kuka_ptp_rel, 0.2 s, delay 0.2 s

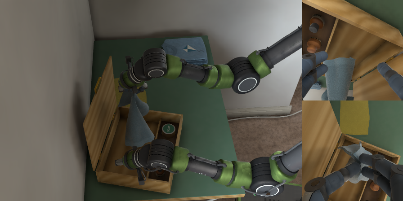R joints -26 48 72 -19 -79 165, 743 -10 312, 17 -41 -90, -89 -45 3, 0, tips 0 3 140, 12 18 146, -12 20 146. L joints 6 21 91 14 -64 -154, 691 194 166, 20 -48 -85, 93 36 1, 78, tips 0 49 146, 12 -47 147, -12 -47 147. Torso joints 620. Base. Camera 469 928 1349, 14 -65 -75, -98 -19 -1

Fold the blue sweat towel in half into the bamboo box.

R: PTP_REL {A1 0.00, A2 0.04, A3 -0.11, A4 0.00, A5 0.05, A6 0.02}
L: PTP_REL {A1 -3.39, A2 -5.40, A3 3.93, A4 -6.68, A5 5.22, A6 12.82}
L: GRIP(118.1)
